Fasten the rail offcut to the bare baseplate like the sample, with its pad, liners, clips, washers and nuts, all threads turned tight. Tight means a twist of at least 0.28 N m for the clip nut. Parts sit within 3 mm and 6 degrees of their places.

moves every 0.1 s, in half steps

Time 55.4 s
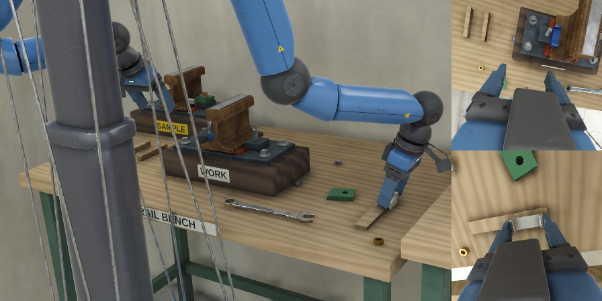C519 R582654583473595519557500582065e524574552 L448607640529585544584500446080e357553584

R489450508
R475438519
R445444542
R421458563
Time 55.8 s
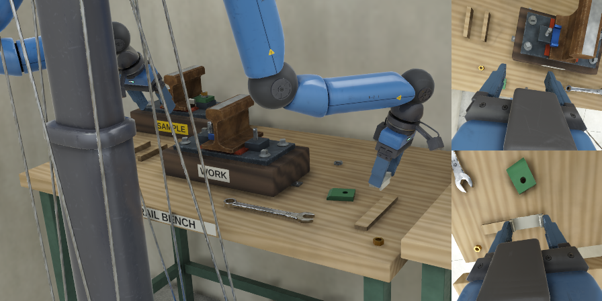C519 R576642588474595518557500582065e516575551 L448607639529585544584500446080e357553584

R408464572
R406466571
R408466572
R408466572
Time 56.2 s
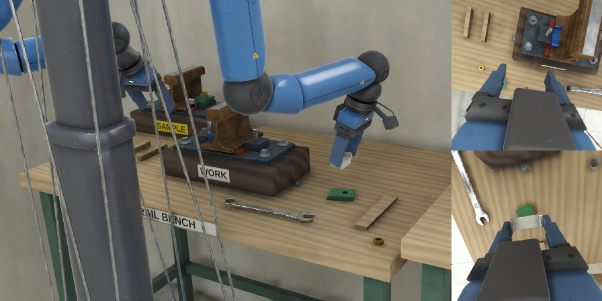C519 R556634603474595518557500582065e505577548 L447607640529585544584500446080e357553584

R408466572
R407466574
R407466574
R407464574
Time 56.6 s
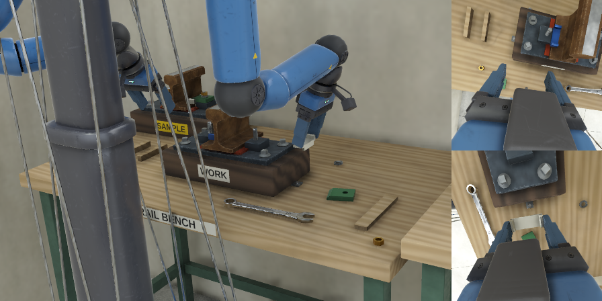C519 R536627619474595518557500582065e502577546 L448607639529585544584500446080e357553584

R407464574
R407466574
R409466573
R411470570
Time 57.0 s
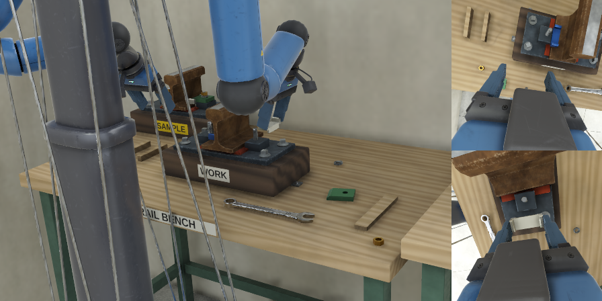C519 R518620633474595518557500582065e504576550 L447607640529585544584500446080e357553584

R426490559
R445514542
R470532525
R486540511
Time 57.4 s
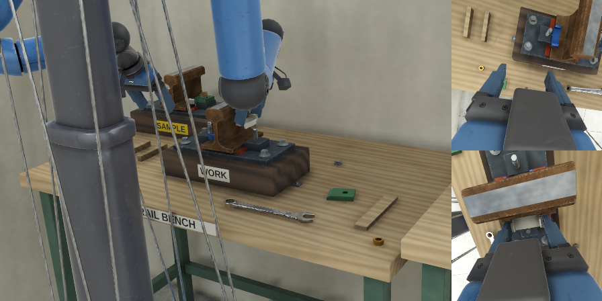C519 R504620644473595518557500582065e504576555 L447607640529585544584500446080e357553584

R496532503
R498518499
R500508500
R499502502
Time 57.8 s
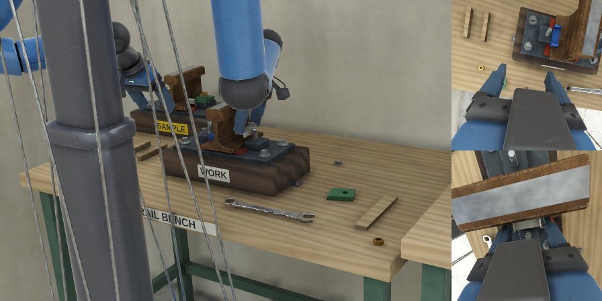C519 R503626644473595519557500582065e504576555 L448607639529585544584500446080e357553584

hold
hold
R499504497
R498508495
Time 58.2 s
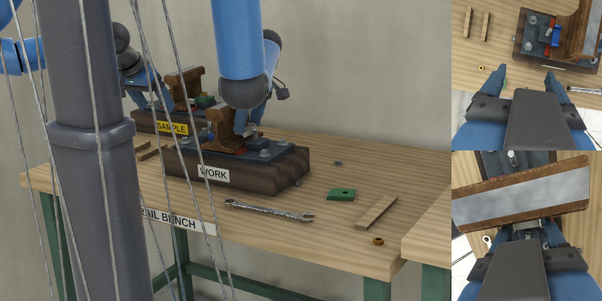C519 R503626645473595519557500582065e504576555 L447607640529585544584500446080e357553584

R498514495
R499518497
R498520499
R500518500
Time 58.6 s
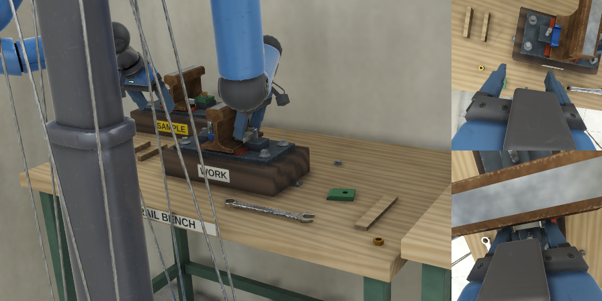C519 R502630644473595518557500582065e504576554 L447607639529585544584500446080e357553584

R500514500
R499510502
hold
hold
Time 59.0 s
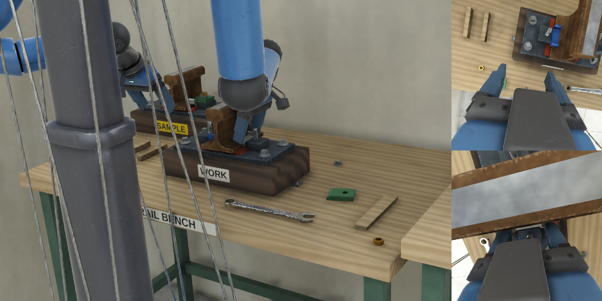C519 R502632644473595518557500582065e504576554 L448607639529585544584500446080e357553584

R500500500
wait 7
R500500500500500500511
hold
hold
hold
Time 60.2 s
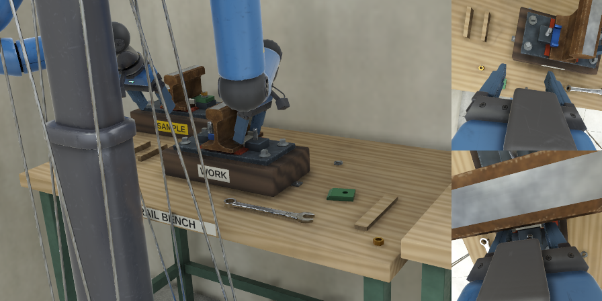C519 R502632644473595519557500582065e504576554 L447607640529585544584500446080e357553584

hold
hold
R500496500
R500482500
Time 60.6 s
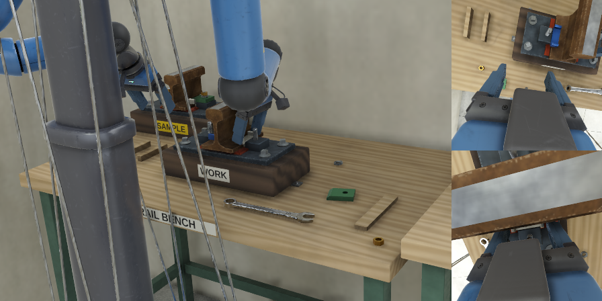C519 R502632644473595518557500582076e504576554 L448607640529585544584500446080e357553584

R509472496
R537472476
R559480458
R556490461
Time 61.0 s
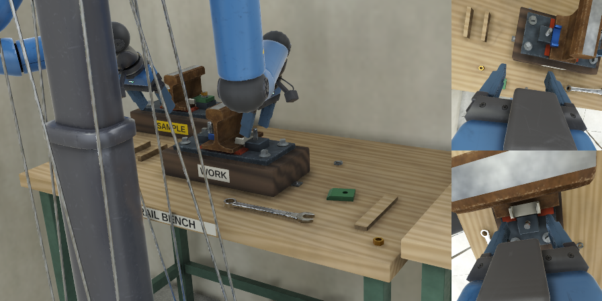C519 R510626639473595519557500582076e504576551 L447607640529585544584500445080e357553584

R539498472
R518500487
hold
hold
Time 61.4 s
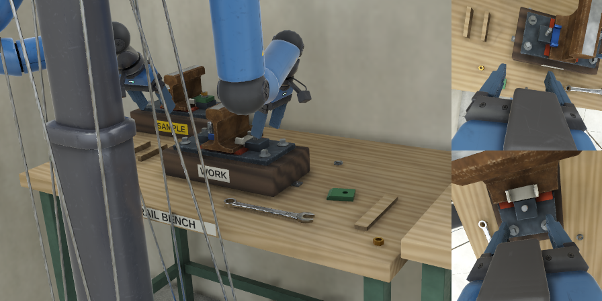C519 R515626635473594519557500582076e504577549 L448607639529585544584500446080e357553584

R500500500
hold
B500504500
R500500500 B500514501
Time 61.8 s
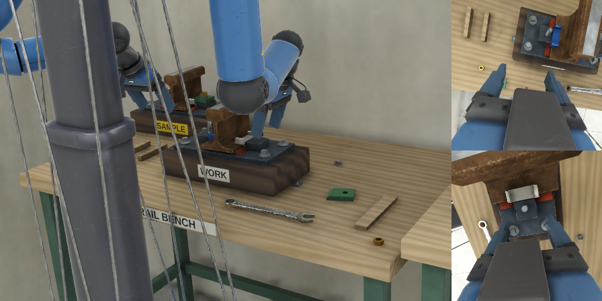C519 R515626635473595519557500582076e503577550 L447607640529585544584500446080e356553584

B500525501
B501528501
B501522501
B500510500
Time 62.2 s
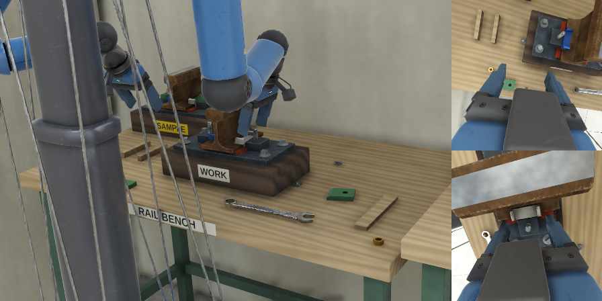C519 R505626642473595518557500582076e495577556 L437607646529585544584499446080e348553590

hold
hold
hold
hold
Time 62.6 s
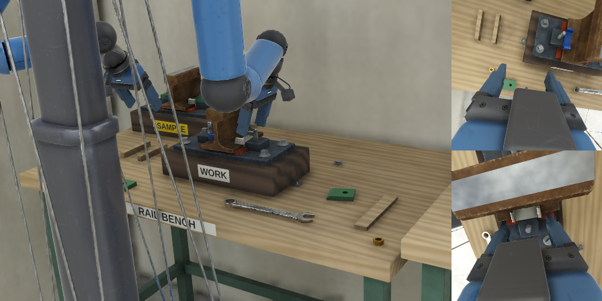C519 R506626642473595519557500582076e494576556 L439607646529585544584500446080e348553590

hold
hold
hold
hold
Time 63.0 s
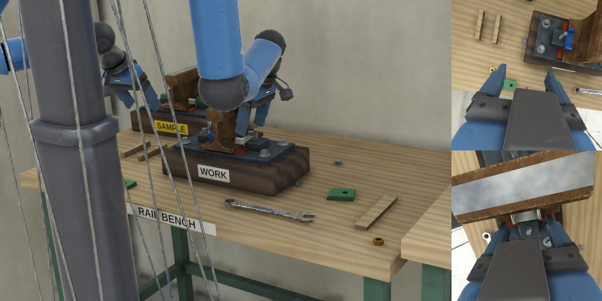C519 R505626642473595518557500582076e494577556 L438607646529585544584499446080e347553590

hold
R518502487501498498496
R532506476498494495500
R556512461496490489500
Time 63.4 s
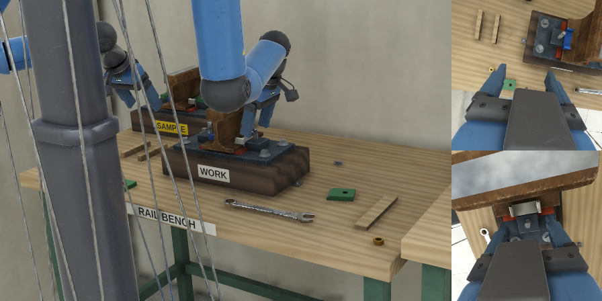C519 R508627640474595518556499583076e494577555 L439607646528585544584500446080e348553590

R576516447496488487500
R589520435494486486500
R593524431494486486500
R592528428494486486500
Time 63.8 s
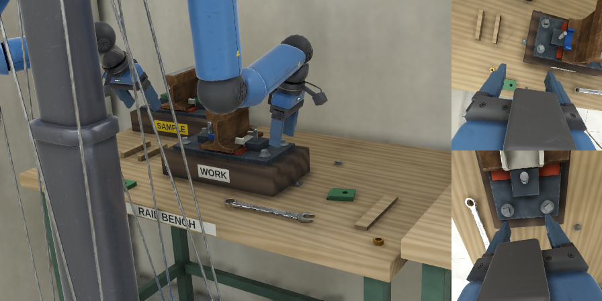C519 R527631626483598512546497589072e493577553 L438607646529585544584500446080e347553590

R590532429492486485500
R589534431492484485500
R588536432492484485500
R588536432492486485500
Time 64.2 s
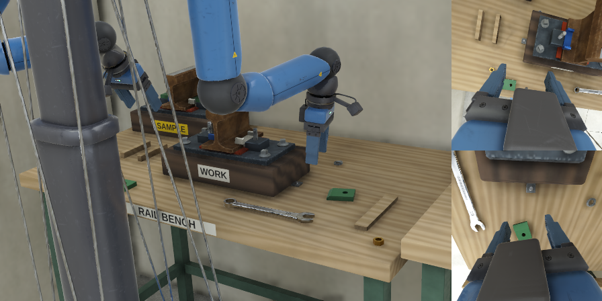C519 R547638611492599506536498593072e493577553 L438607646529585544584500446080e348553590

R583536437492486485500
R564540449492490489500
R541542467495494493500
R522534484
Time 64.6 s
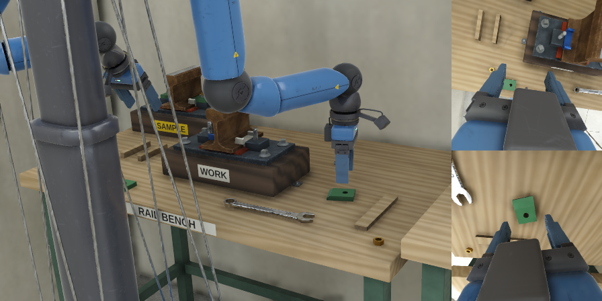C519 R561647600499600501528500596072e496576555 L438607646529585544584500446080e348553590

R507522495499498497500
R500510500
hold
hold
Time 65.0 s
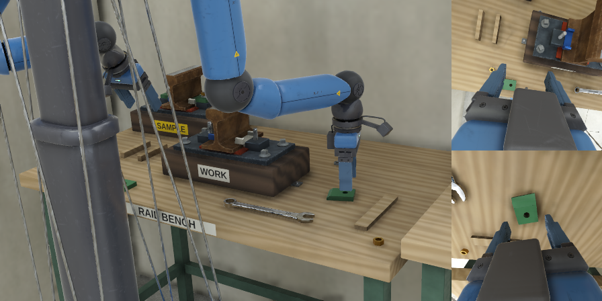C519 R561650599500600500527500596072e497576555 L438607646529585544584500446080e348553590

hold
hold
hold
hold
R497500501
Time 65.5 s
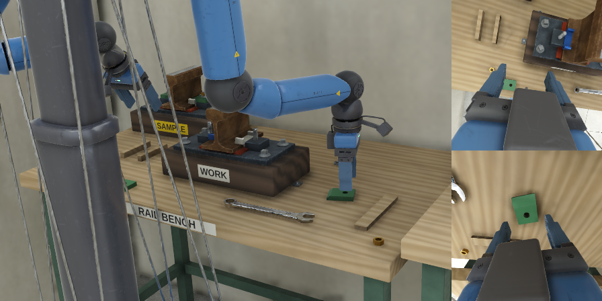C519 R561650599500600500527500596072e497576555 L438607646529585544584500446080e348553590

hold
hold
hold
R499512502
R499526502
